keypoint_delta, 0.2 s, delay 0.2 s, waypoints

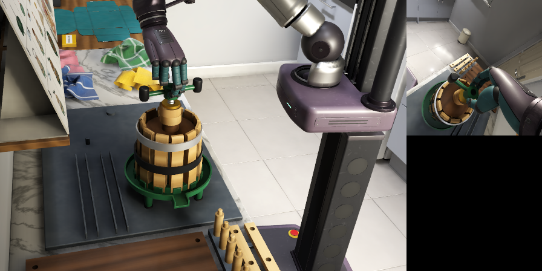R -37 500 958, 0 100 2, 52 1 -85, 24, tips 15 25 124, 23 66 125, 6 63 125, -9 40 63, -20 38 54. Base. Camera 791, 4 54 84, 100 -7 0

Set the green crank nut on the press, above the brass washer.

R499501503526499490476499508t502524492i499488496m500490496r500500501l500500500 B500500500
